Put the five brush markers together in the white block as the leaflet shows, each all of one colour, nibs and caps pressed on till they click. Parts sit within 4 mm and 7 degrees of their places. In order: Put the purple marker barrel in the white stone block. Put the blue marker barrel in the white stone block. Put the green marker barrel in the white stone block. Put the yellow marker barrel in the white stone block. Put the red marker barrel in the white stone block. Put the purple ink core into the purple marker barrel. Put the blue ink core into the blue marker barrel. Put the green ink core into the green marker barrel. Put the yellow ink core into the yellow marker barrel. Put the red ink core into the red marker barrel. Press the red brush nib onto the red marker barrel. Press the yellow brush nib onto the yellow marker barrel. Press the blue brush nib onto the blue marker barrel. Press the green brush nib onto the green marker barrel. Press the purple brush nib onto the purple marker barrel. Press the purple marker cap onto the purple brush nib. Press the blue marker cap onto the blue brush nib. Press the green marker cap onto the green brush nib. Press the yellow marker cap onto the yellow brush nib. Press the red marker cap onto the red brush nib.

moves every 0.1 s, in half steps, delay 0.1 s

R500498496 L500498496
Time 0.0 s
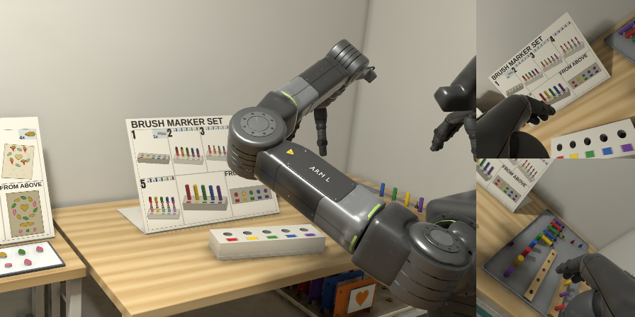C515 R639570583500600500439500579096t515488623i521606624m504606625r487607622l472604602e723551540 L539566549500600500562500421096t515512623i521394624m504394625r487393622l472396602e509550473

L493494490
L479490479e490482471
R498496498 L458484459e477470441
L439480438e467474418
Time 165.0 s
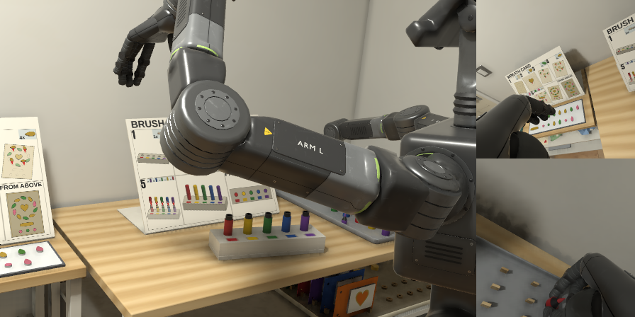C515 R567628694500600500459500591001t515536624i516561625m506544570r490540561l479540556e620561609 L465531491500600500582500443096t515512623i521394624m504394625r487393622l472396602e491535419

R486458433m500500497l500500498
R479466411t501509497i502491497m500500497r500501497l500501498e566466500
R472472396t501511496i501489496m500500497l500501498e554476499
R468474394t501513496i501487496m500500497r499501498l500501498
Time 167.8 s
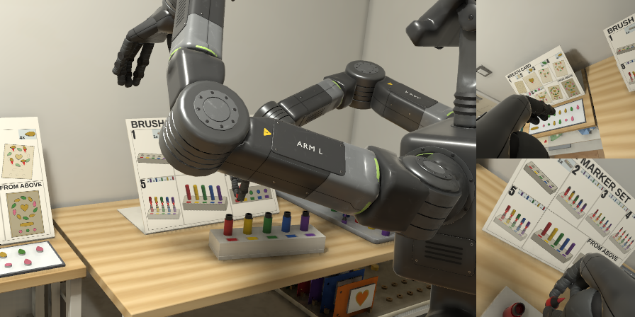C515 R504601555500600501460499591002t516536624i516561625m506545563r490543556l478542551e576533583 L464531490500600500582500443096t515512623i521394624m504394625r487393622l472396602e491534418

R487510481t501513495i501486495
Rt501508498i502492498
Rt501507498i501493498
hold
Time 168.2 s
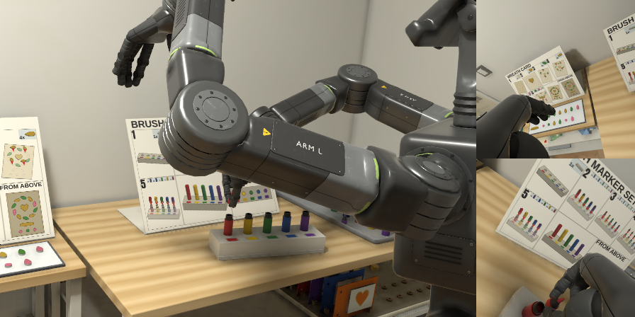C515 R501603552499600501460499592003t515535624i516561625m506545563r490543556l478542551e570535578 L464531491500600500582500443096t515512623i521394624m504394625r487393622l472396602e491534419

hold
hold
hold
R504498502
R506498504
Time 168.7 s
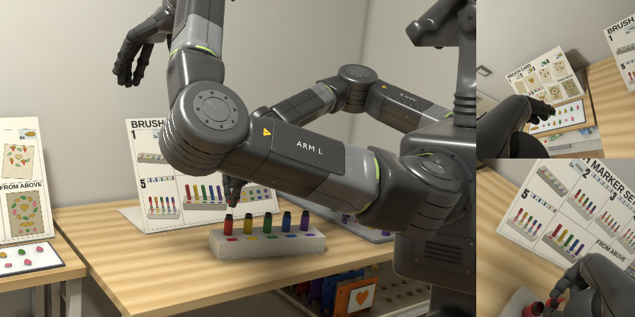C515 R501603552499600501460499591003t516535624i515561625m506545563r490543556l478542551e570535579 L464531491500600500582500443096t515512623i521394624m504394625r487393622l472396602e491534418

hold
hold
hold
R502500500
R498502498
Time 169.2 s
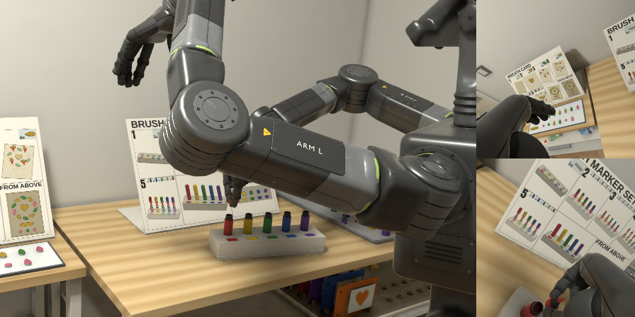C515 R502603552499600501460499591003t516535624i515561625m506545563r490543556l478542551e571535579 L464531491500600500582500443096t515512623i521394624m504394625r487393622l472396602e491534419

R496506496
R496508498
R500508500e492500492
R502508500
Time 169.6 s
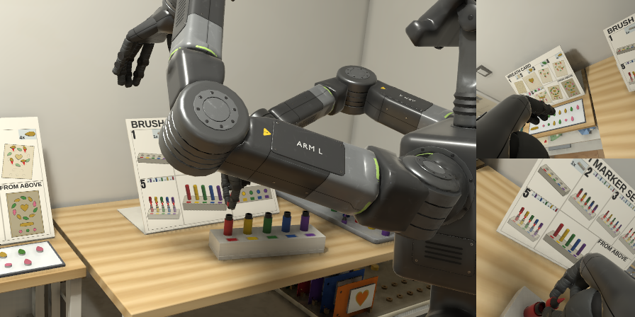C515 R501604552499600501460499591003t516535624i515561625m506545563r490543556l478542551e570536578 L464531491500600500582500443096t515512623i521394624m504394625r487393622l472396602e491534419

R504508500
R504508500
R504508500
R502508500
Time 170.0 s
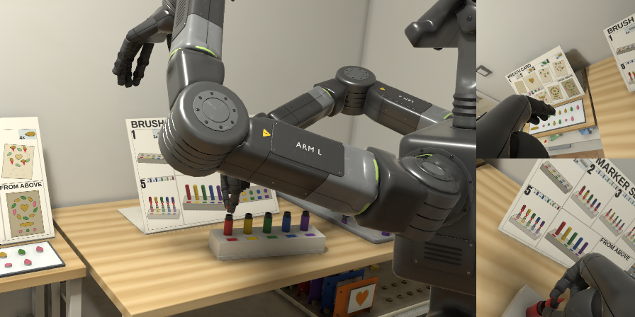C515 R501606552499600501460499591003t516535624i515561625m506545563r490543556l478542551e569537578 L464531491500600500582500443096t515512623i521394624m504394625r487393622l472396602e491535419

R502508500
R502508500
R502510500
R502510500
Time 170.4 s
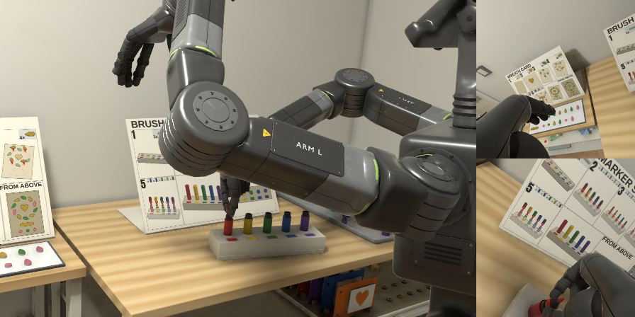C515 R501608551499600501460499591003t516535624i515561625m506545563r490543556l478542551e569538578 L464531491500600500582500443096t515512623i521394624m504394625r487393622l472396602e491535419

R504508500
R504508500
Rt500509497i502491497
Rt500511497i502489497
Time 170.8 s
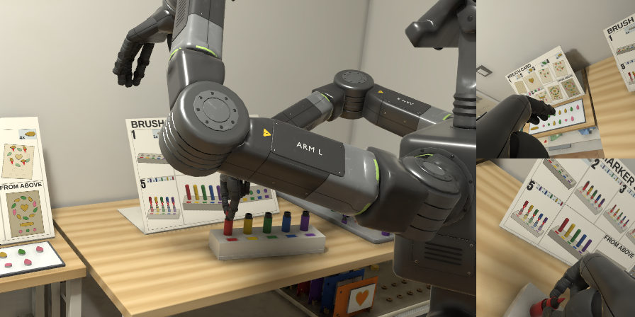C515 R501610551499600501460499591003t516535624i515561625m506545563r490543556l478542551e569539578 L464531491500600500582500443096t515512623i521394624m504394625r487393622l472396602e491535419

Rt500513496i502487496
Rt501514495i502485495
Rt501511497i502489497
R504500500t501503499i501497499
R504496500t500499500i500501500
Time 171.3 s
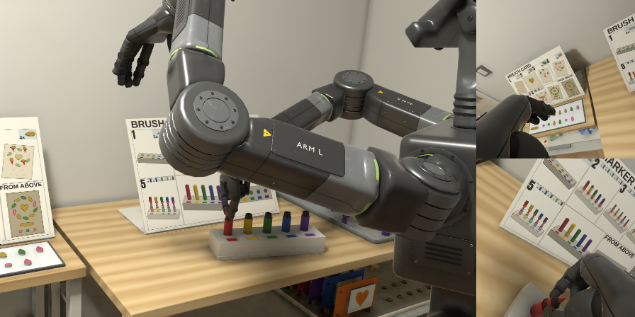C515 R501610551499600501460499592002t515536624i516561625m506545563r490543556l478542551e569539578 L464531491500600500582500443096t515512623i521394624m504394625r487393622l472396602e491535419

R502496500t500498500i500501500
R502492500t500498500i500502500
R504484500t500498500i500502500
R506472502t500494500i500505500m500500502r500499502l500499501
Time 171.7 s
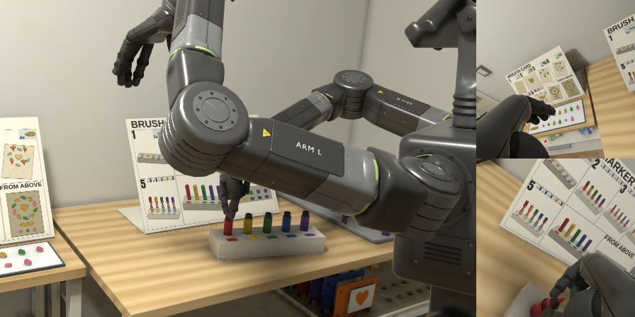C515 R501610551499600501460499591006t515534624i516563625m506545563r490543556l478542551e569539578 L464531491500600500582500443096t515512623i521394624m504394625r487393622l472396602e491535419

R509456511t500494500i499503500m500499506r500498504l500499504
R517450525500498500500t500495500r500496505l500499503
R533462552m500500506r500499506l501499505e544474537
R548480577500496500500m500501504r500500504l500500503e565480556
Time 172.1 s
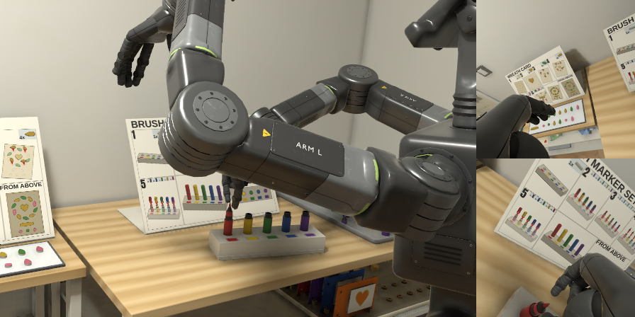C515 R502602554499600501459499591013t515528624i515567625m506544568r490541559l478540554e572535580 L464531490500600500582500443096t515512623i521394624m504394625r487393622l472396602e491535419

R557496589m500501503r500501503l500500503e573490560
R561506592500496500500m500500502r500500502l500500502
R561506594m500500502r500500502
R559510592500496500500r500500502
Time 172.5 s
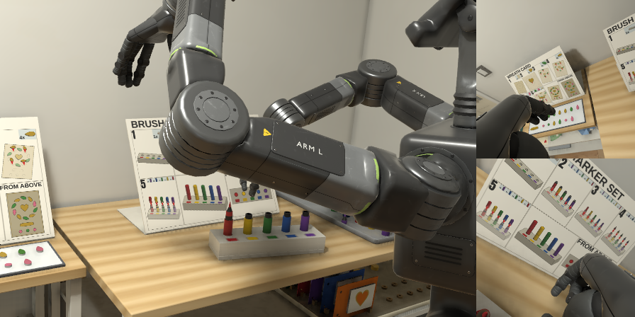C515 R513600571499600501457499590014t515527624i515567625m506544572r490541564l478540558e587532593 L464531491500600500582500443096t515512623i521394624m504394625r487393622l472396602e491535419

R559510592m500500502e588508545
R561510594500496498500l501499501
R559508592m500499501
R559512594500498500500
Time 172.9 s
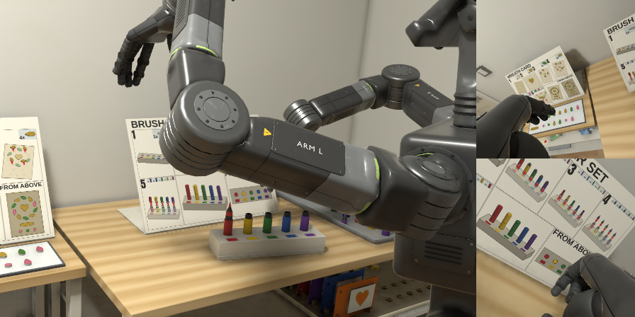C515 R525603591499600501454499589014t515527624i515567625m506544574r490541566l478540559e606535603 L464531491500600500582500443096t515512623i521394624m504394625r487393622l472396602e491535418

R559512592500496500500e585518521
R559510592500496500500e585514515
R559508592
R561510594500498500500
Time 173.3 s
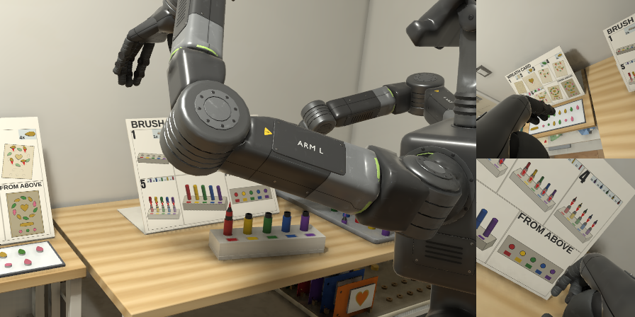C515 R537605610499600500452499588013t515527624i515567625m507543574r490541566l479539559e624539608 L464531491500600500582500443096t515512623i521394624m504394625r487393622l472396602e491535418

R559510594500496500500
R559510592500496500500e566518498
R559510592502496500500e558518497
R559510592502496500500e550520495
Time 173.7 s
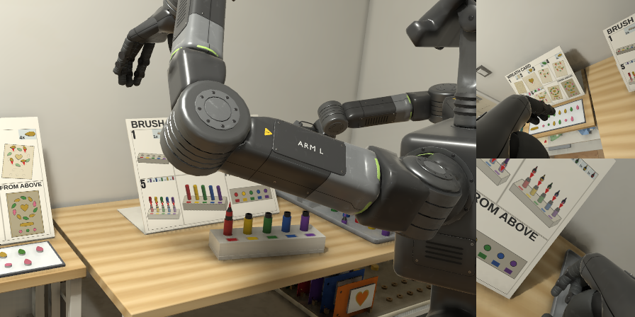C515 R549608630500600500450500587013t515527624i515567625m507543574r490541566l479539559e640544609 L464531491500600500582500443096t515512623i521394624m504394625r487393622l472396602e491535419

R559510592e544518495
R557510589500498500500e534514494
R557510591500496500500e528512496
R559512592500496500500e522512495
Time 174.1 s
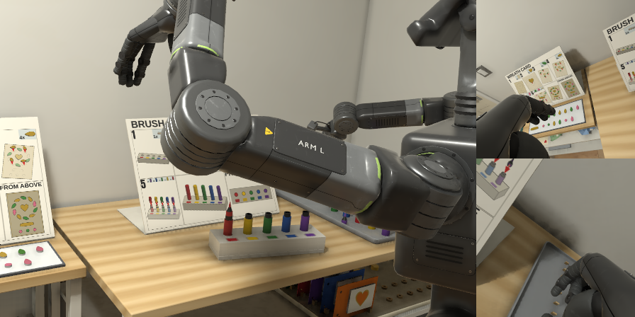C515 R561611649500600500448500585013t515527624i515567625m507543574r490541566l479539559e649547608 L465531491500600500582500443096t515512623i521394624m504394625r487393622l472396602e491534418

R559512590e514512497
R557512589502496500500e506510498
R553518583
R546524573
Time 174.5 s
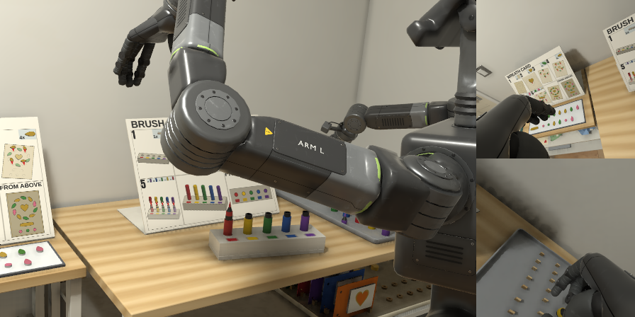C515 R573614669500600500445500584013t515527624i515567625m507543574r490541566l479539559e652550607 L465531491500600500582500443096t515512623i521394624m504394625r487393622l472396602e491535419

R531524548500498500500
R517518525
R508508508
hold
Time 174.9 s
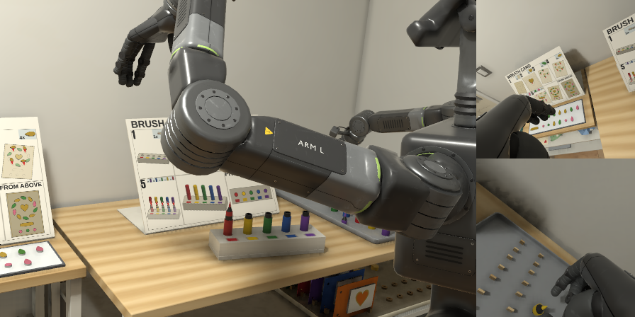C515 R580619680500600499444501583013t515527624i515567625m507543574r490541566l479539559e649552608 L465531491500600500582500443096t515512623i521394624m504394625r487393622l472396602e491535419

R500496496502500500500
hold
R500498498
R500504498
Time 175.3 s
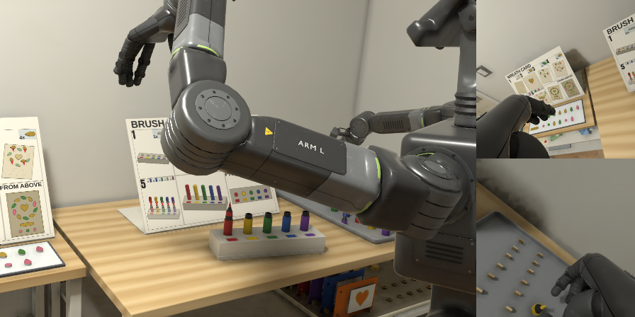C515 R581620681500600500444500583013t515527624i515567625m507543574r490541566l479539559e649553608 L465531491500600500582500443096t515512623i521394624m504394625r487393622l472396602e491535419

R498512496
R498518496
R498524498
R500528498
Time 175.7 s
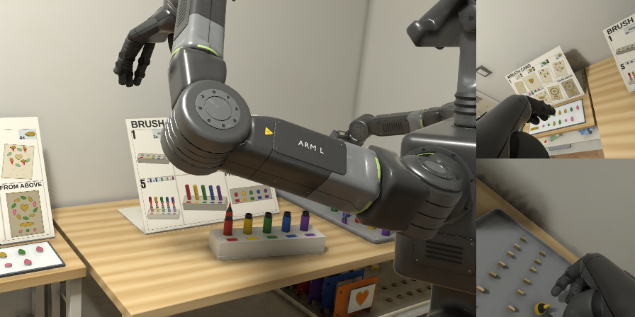C515 R580623681500600500444500583013t515527624i515567625m507543574r490541566l479539559e649553608 L465531491500600500582500443096t515512623i521394624m504394625r487393622l472396602e491535419

R500528498
R500522496t500504500i500496500
R500510498
R502504498t500504500i500496500
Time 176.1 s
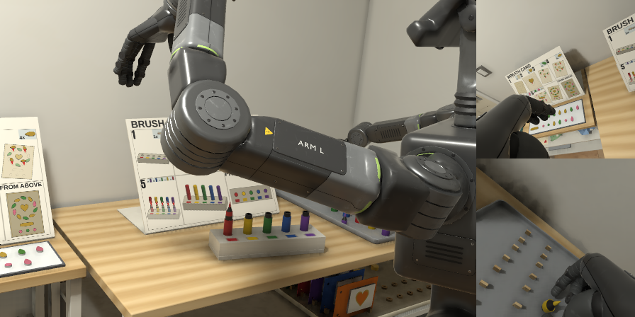C515 R580629681500600500444500583012t515528624i515567625m507543574r490541566l479539559e647555609 L465531491500600500582500443096t515512623i521394624m504394625r487393622l472396602e491535419

Rt500504500i500495500
hold
Rt500504500i501495500
Rt500501500i500498500
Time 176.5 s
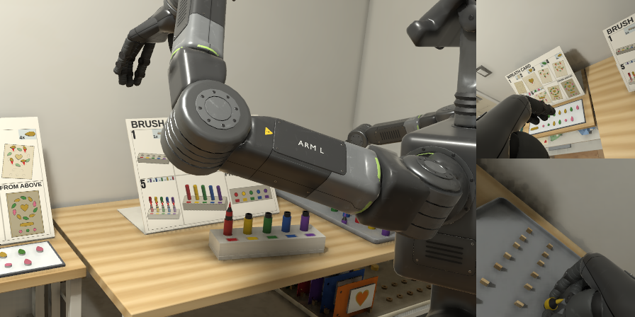C515 R580630681500600500444500583005t515532624i515561626m507543574r490541566l479539559e647556609 L465531491500600500582500443096t515512623i521394624m504394625r487393622l472396602e491535419

Rt501508497i502492497m500500499r500500499l500500499
Rt501514495i502485494m500500497r500500497l500500497
Rt502518494i503483493l501500497
Rm500500497r500500497
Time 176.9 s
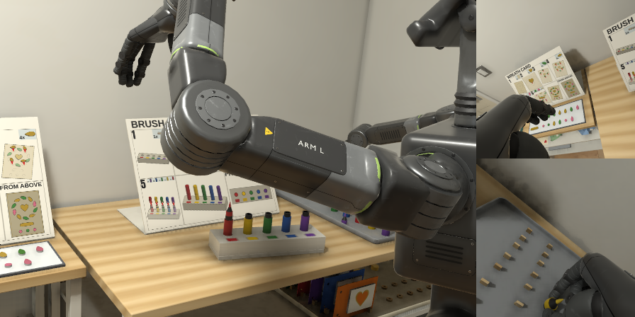C515 R580630681500600500444500583003t515533624i516559625m507543572r490541564l479539558e647556609 L465531491500600500582500443096t515512623i521394624m504394625r487393622l472396602e491535419

R498496496m500500497r500500497l501501498
R498494494m500500497l500500498
Rm500500497r500500497l500500498
Rm500500497l500500498
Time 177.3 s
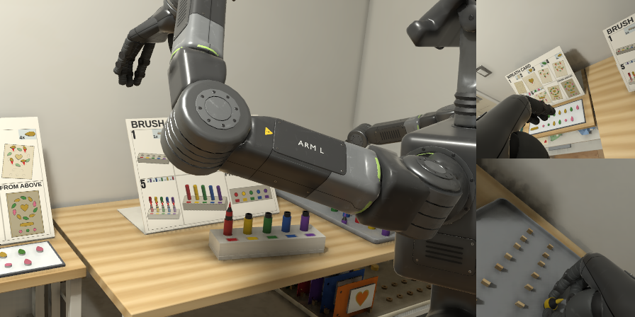C515 R580629680500600500444500583002t515534624i516559625m507544569r490541561l479539555e647556609 L465531491500600500582500443096t515512623i521394624m504394625r487393622l472396602e491535419

Rt502517494m500500497r500501497l500501498
hold
Rm500500497r500501498l500501498
R500490496
R498480492m500501498r499501498l500501499
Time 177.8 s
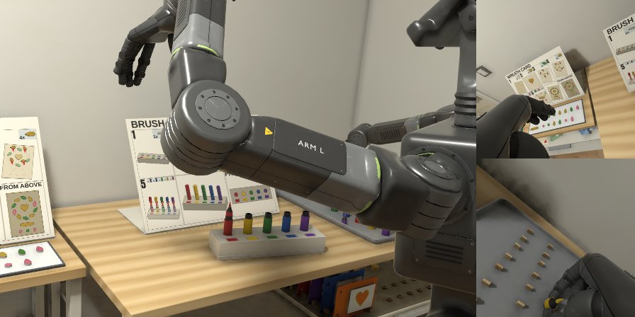C515 R580629680500600500444500583002t515534624i516559625m507544565r490541558l479540552e647556609 L465531491500600500582500443096t515512623i521394624m504394625r487393622l472396602e491535419

R489464477e512482497
R478456459e516476495
R464456434
R457464415
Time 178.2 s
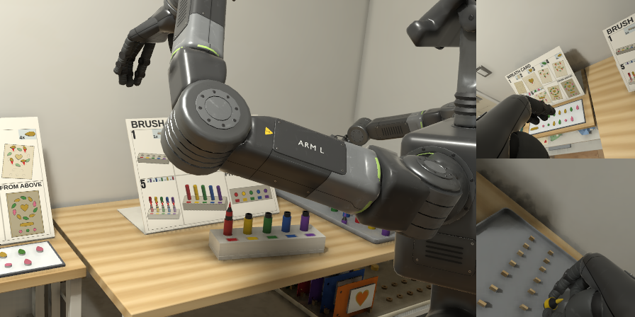C515 R578624676500600500444500583003t515534624i516559625m507545563r490542556l478541551e650553608 L465531491500600500582500443096t515512623i521394624m504394625r487393622l472396602e491534419

R453472407
R450476403
R450478403
R450478403e484484505
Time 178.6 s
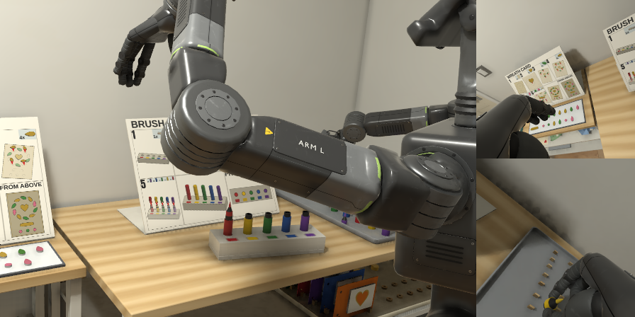C515 R568618658500600500444500583003t515534624i516559625m507545563r490542556l478541551e653551607 L465531491500600500582500443096t515512623i521394624m504394625r487393622l472396602e491534419

R450478403500500500500e478482503
R450478403e470482504
R452480403e464484504
R451480405e456480505
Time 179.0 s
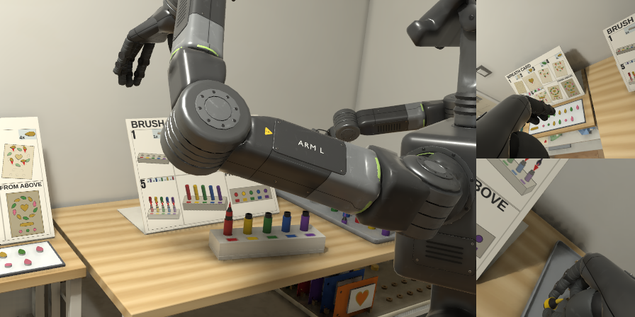C515 R557614638500600501444499583003t515534624i516559625m507545563r490542556l478541551e648548608 L464531491500600500582500443096t515512623i521394624m504394625r487393622l472396602e491534419

R449480405e448480505
R449480405e440480504
R451480405e434478500
R451478405500500502500e428472496
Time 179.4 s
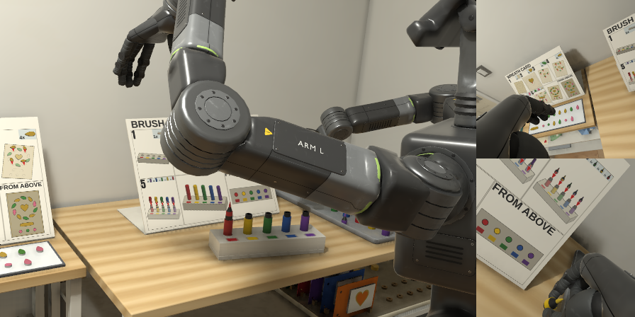C515 R547610618500600501444499583003t515534624i516559625m507545563r490542556l478541551e637544609 L464531491500600500582500443096t515512623i521394624m504394625r487393622l472396602e491535419

R451480405
R451480407
R451480405
R451480407e413474477
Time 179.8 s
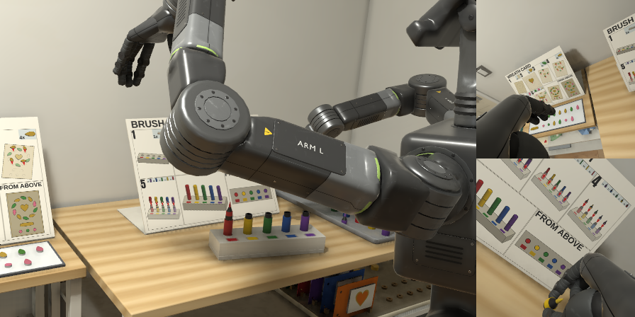C515 R536606598499600501444499583003t515534624i516559625m507545563r490542556l478541551e621539607 L464531491500600500582500443096t515512623i521394624m504394625r487393622l472396602e491534419

R451480405e410472469
R451480405e408478463
R451482405t503517494r500501499e410484459
R451482407e415482453
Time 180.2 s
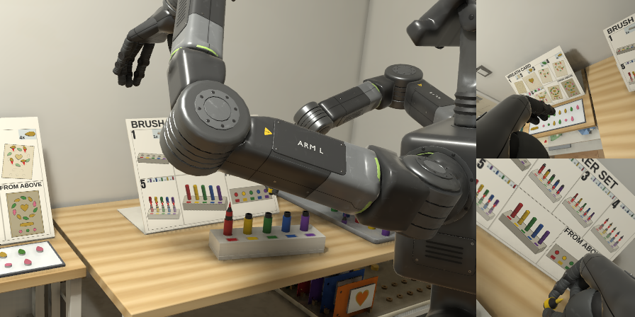C515 R525602578499600501444499583003t515534624i516559625m507545563r490542556l478541551e603534601 L464531491500600500582500443096t515512623i521394624m504394625r487393622l472396602e491535418

R455492411
R461500420
R471508442
R486512469
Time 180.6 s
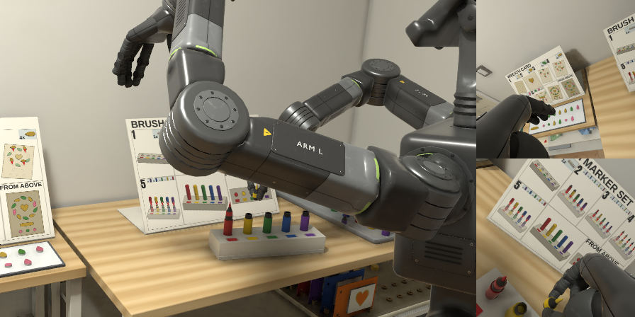C515 R515601560499600501444499583003t516534624i516559625m507545563r490543556l478541551e585532591 L464531490500600500582500443096t515512623i521394624m504394625r487393622l472396602e491534418

R497508490
hold
hold
hold
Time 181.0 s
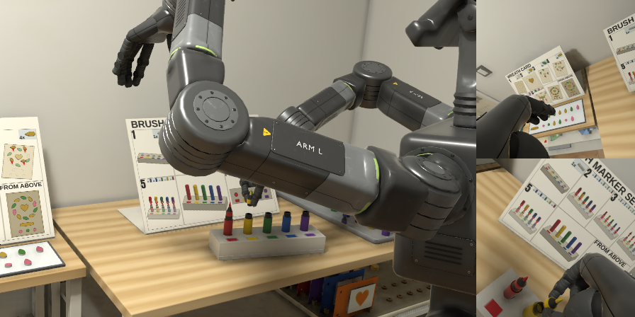C515 R513602556499600501444499583003t516534624i516559625m507545563r490543556l478541551e581533589 L464531491500600500582500443096t515512623i521394624m504394625r487393622l472396602e491534419

hold
hold
hold
R504500502
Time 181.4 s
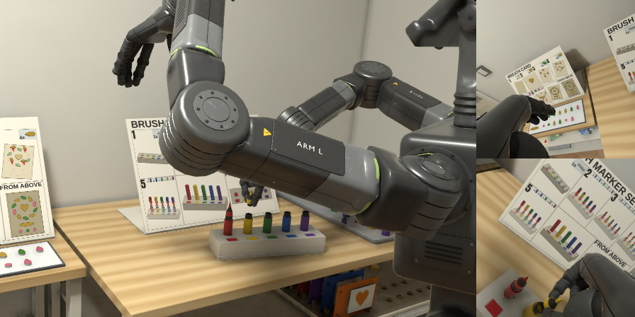C515 R513602556499600501444499583003t516534624i516559625m507545563r490543556l478541551e581533589 L464531491500600500582500443096t515512623i521394624m504394625r487393622l472396602e491534418

R504500504502500500500
hold
hold
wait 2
R502502500
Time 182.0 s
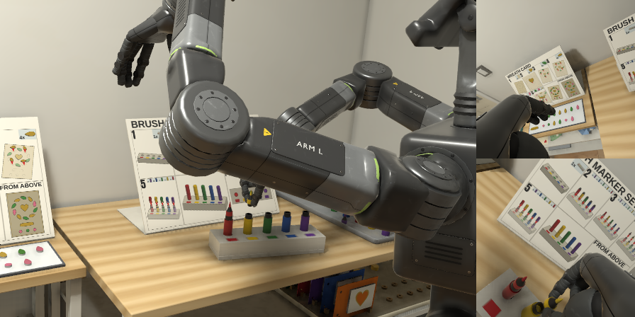C515 R513603556499600502444498583003t516534624i516559625m507545563r490543556l478541551e581533589 L464531491500600500582500443096t515512623i521394624m504394625r487393622l472396602e491534418

R502506500
R502508500
R502508500
R502508500
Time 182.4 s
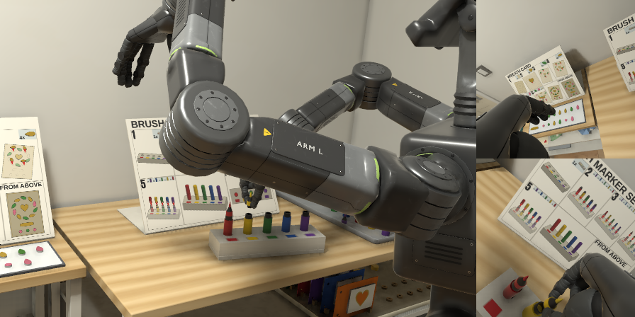C515 R513604556499600502444498583003t516534624i516559625m507545563r490543556l478541551e581534589 L464531491500600500582500443096t515512623i521394624m504394625r487393622l472396602e491534419

R502508500
R502508502
R502508502
R504508500
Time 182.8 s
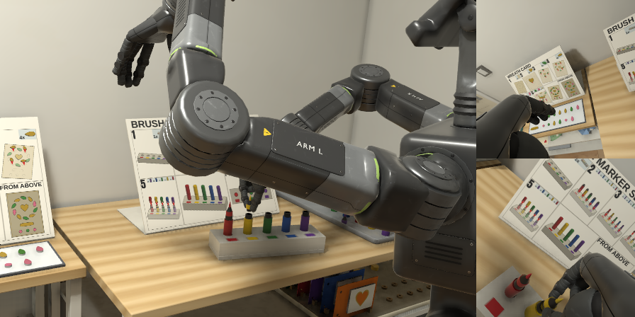C515 R513606556499600502444498583003t516534624i516559625m507545563r490543556l478541551e581535589 L464531491500600500582500443096t515512623i521394624m504394625r487393622l472396602e491534419

R504510500
R504510500
R502508500e496502498
R502508500e496498496
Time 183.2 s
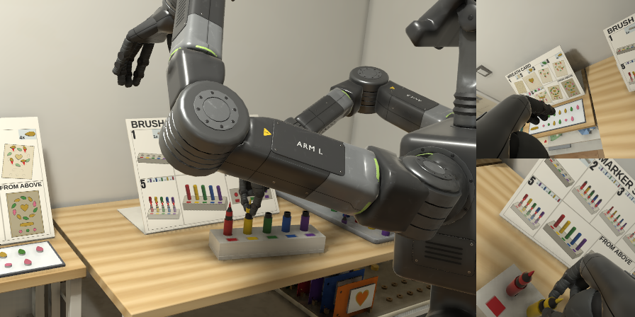C515 R513609556499600502444498583003t516534624i516559625m507545563r490543556l478541551e580537589 L464531491500600500582500443096t515512623i521394624m504394625r487393622l472396602e491534419

R502506500
hold
hold
hold
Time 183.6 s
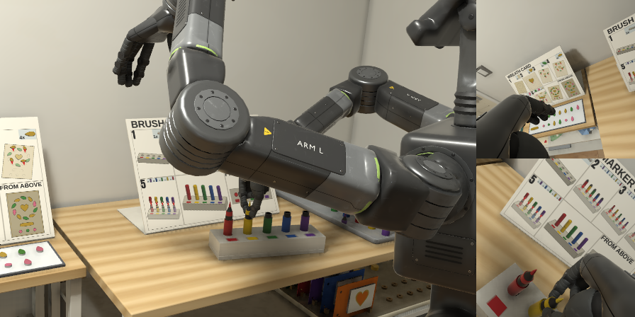C515 R513610556499600502444498583003t516534624i516559625m507545563r490543556l478541551e580536588 L464531490500600500582500443096t515512623i521394624m504394625r487393622l472396602e491534418

R502498500t502514495i502487495
R504496500t501505499i501495499
R504496500t500499500i500501500
R502492500t500499500
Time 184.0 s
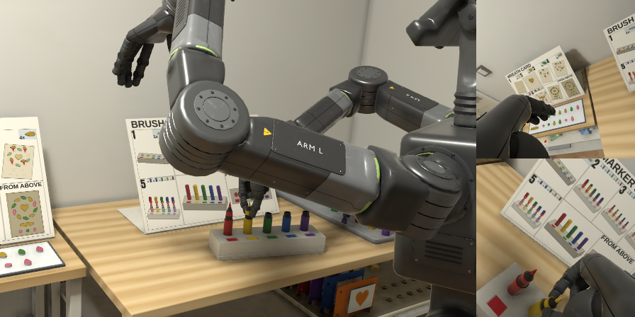C515 R513610556499600502444498583003t516534624i516560625m507545563r490543556l478541551e580536588 L464531491500600500582500443096t515512623i521394624m504394625r487393622l472396602e491534418

R502484500t500498500i500501500
R504474502t500498500i500502500
R509460511t500495500i500505500m500500501r500499501l500500501
R515450523i499505500m500500504r500498504
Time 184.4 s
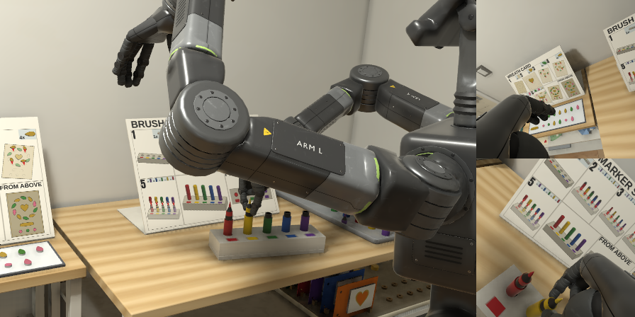C515 R513607556499600502444498583007t516531624i516562625m507545563r490543556l478541551e580535589 L464531491500600500582500443096t515512623i521394624m504394625r487393622l472396602e491534418

R529458550500504502500t499497500m500500506l501498505
R544478573502506502500t499498500m500500506r500499507l500499503e568488542
R553494589502506500500l501498504e576498544
R555502593502506500500r500500504l501498503e582506545
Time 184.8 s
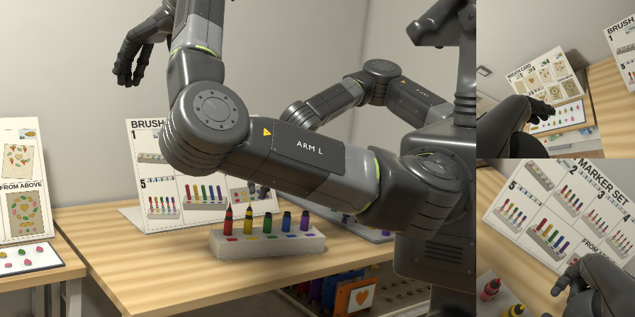C515 R518600566498600502446497584013t515527624i516567625m507544569r490541561l478540555e590532594 L464531490500600500582500443096t515512623i521394624m504394625r487393622l472396602e491534418

R555506595502506500500m499500502r500500502l501499503e584510541
R557508593502506500500r500500502e584514535
R557508593502506502500m500500502e586520531
R557510593502506502500m500500502l500500501e585522525
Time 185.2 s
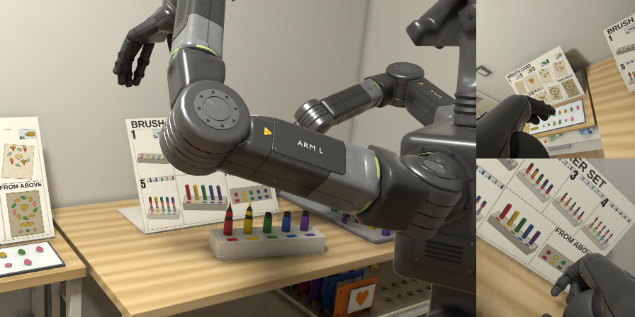C515 R529601585498600503450496586014t515526624i516567625m506544571r490540565l479539558e608533603 L464531491500600500582500443096t515512623i521394624m504394625r487393622l472396602e491534418

R555508593502506500500e583518519
R557510595504506500500m500500502e581524515
R553508593504506502500e580524511
R555510593502508502500e574520504
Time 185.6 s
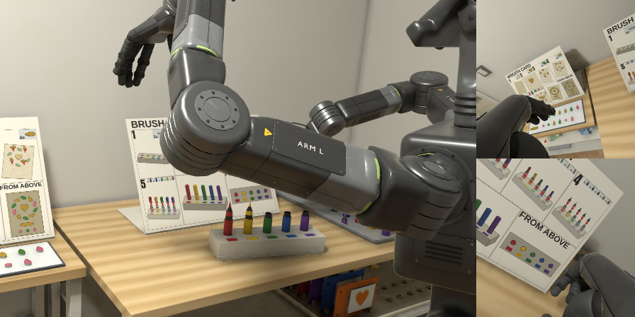C515 R541603605498600505453494588014t515526624i516567625m506544573r490541566l478538559e626538608 L464531491500600500582500443096t515512623i521394624m504394625r487393622l472396602e491535419

R555510593502508500500
R555508593502506500500
R553506593504506502500
R555508591504506502500e550522495
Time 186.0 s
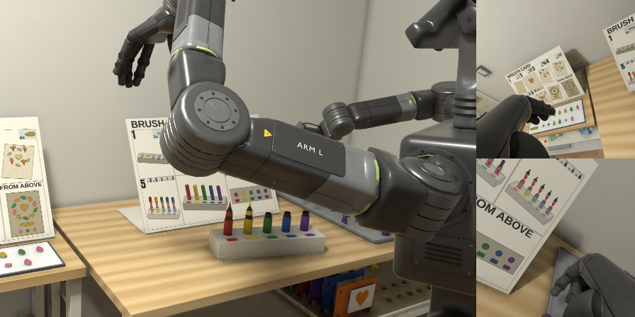C515 R552605625497600506458493590014t515526624i516567625m506544574r490541566l478538559e641543608 L464531491500600500582500443096t515512623i521394624m504394625r487393622l472396602e491535419

R555508591502506500500e545514493
R555508593502506500500e538516494
R555510593504508500500e532516494
R553508593504508502500e526512494
